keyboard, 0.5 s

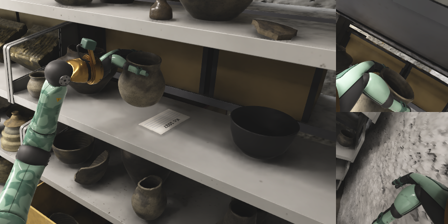R 215 415 56, 0 100 0, 98 0 21, 81, tips 13 -10 103, 18 89 104, 3 90 105. L -47 207 679, 98 18 10, 8 14 -99, 79, tips 12 6 104, 17 -87 104, 4 -86 105. Camera 1661, 2 44 90, 100 -5 0

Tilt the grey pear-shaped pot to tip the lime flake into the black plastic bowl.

R> a1 r1 L> d48 r8 s8 i18 e3 j7 x15
